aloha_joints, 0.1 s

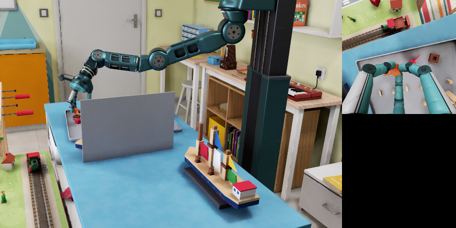R joints 9 61 35 41 -64 106, 761 -31 90, 28 0 -96, -58 -80 -17, 12, tips 0 -18 152, 7 4 148, -16 9 152. Torso joints 602. Base. Camera 690 1544 624, -21 -92 -34, -98 21 3
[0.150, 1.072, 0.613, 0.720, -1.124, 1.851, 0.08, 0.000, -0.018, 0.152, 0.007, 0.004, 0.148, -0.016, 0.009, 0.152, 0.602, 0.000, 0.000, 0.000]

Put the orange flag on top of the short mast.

[0.127, 1.038, 0.769, 0.658, -1.201, 1.851, 0.00, 0.000, -0.007, 0.147, 0.003, 0.001, 0.146, -0.005, -0.002, 0.145, 0.602, 0.000, 0.000, 0.000]
